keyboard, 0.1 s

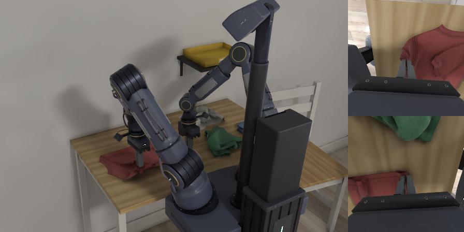R 86 949 1488, 6 99 -8, 52 -10 -85, 5. L -122 911 1311, 5 100 -8, -52 10 85, 3. Base. Camera 985, 1 47 88, 100 -2 0

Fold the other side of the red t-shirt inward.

R> r2 w2 k1 z2 L> a4 r6 w7 k1 x3
